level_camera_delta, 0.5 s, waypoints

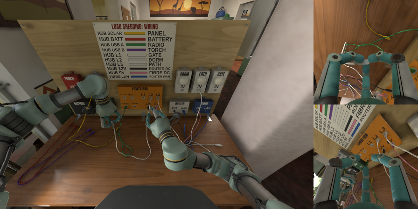R -19 346 406, -35 0 94, 16 99 6, 32, tips 0 -24 147, 21 12 147, -21 12 147. L -252 432 409, 0 100 2, -74 -1 67, 12, tips 0 14 131, 11 -6 131, -13 -7 132. Base. Head 0 36. Camera 608, 0 59 81, 100 0 0

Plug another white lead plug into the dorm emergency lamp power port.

R420519467500491500501i501501500m500500500 L602457523501498500488t500498499i498498500m506506495 B500500500
